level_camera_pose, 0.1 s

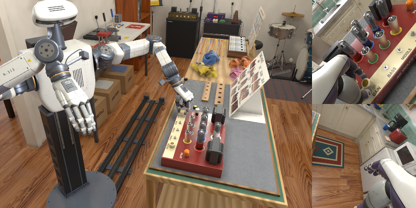R -226 453 651, 0 100 0, 70 0 -71, 96, tips 15 -12 123, 21 106 124, 4 106 125, -13 107 122, -28 104 102. L 149 694 1089, -3 100 -3, -82 -1 58, 10, tips 16 -29 124, 16 -63 126, 6 -45 62, -10 -43 56, -22 -41 51. Base. Camera 788, 1 51 86, 100 -2 0
R444613413500600500570500429096t500500500i500500500m500500500r500500500l500500500 L537673522497600497418499558010t500500500i500500500m500500500r500500500l500500500 B500500500

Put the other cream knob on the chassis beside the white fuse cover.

L537674522497600497418499558000t501490498i501510496
